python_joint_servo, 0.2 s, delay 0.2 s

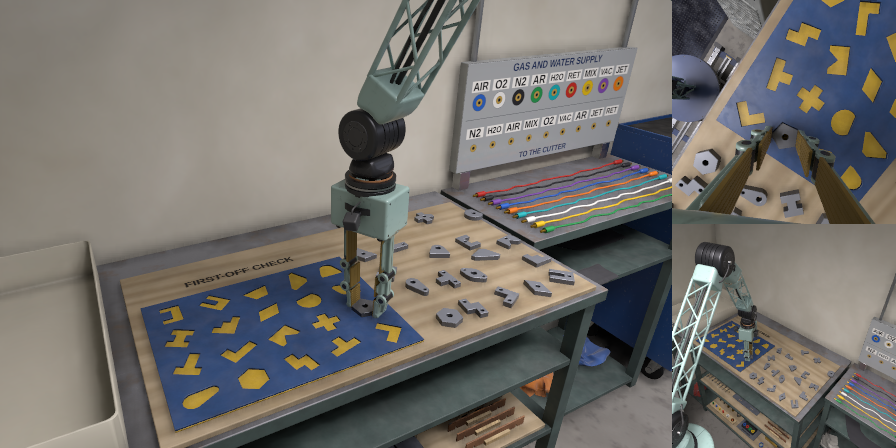R joints 73 42 110 0 29 -97, 245 -698 905, 0 0 -100, 40 -92 0, 48. Torso joints 154. Base. Camera 714 -21 1485, -45 -77 -45, -86 51 0
arm.servo_j([1.272, 0.732, 1.913, 0.002, 0.499, -1.687])
arm.gripper.move(0.048)
torso.move(0.154)
base.move(0.000, 0.000, 0.000)

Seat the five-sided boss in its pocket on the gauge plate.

arm.gripper.move(0.063)
